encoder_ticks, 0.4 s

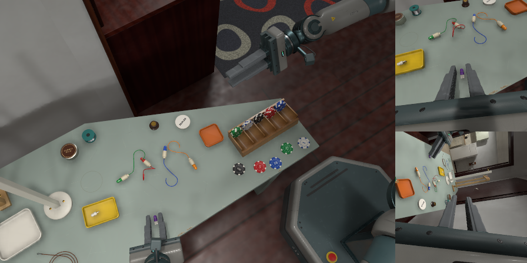R joints 83 1 -92 84 -34 7 -133, 564 376 213, -1 99 -12, 35 11 93, 22. L joints 93 114 -109 89 -48 47 -67, 377 753 26, 67 -23 -70, -33 -94 0, 24. Torso joints 608. Camera 218 704 1007, 31 -19 -93, -53 -85 0
2992,2059,996,3009,1656,2133,540,22,3108,3349,809,3057,1501,2581,1280,24,608

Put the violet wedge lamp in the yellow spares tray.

2992,2059,996,3009,1656,2133,540,22,3117,3340,788,3048,1512,2577,1262,24,608
